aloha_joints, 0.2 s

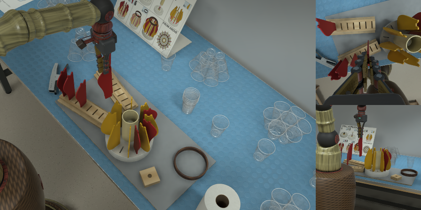R joints -21 -16 75 49 0 72 13, 555 204 1146, 0 0 -100, 14 -99 0, 3. Torso joints 282. Base. Camera 293 -598 2096, 32 49 -81, 90 -44 9
[-0.370, -0.283, 1.305, 0.849, 0.000, 1.264, 0.229, 0.02, 0.282, 0.000, 0.000, 0.000]

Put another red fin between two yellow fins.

[-0.333, -0.481, 1.359, 1.011, 0.000, 1.268, 0.292, 0.00, 0.280, 0.000, 0.000, 0.000]
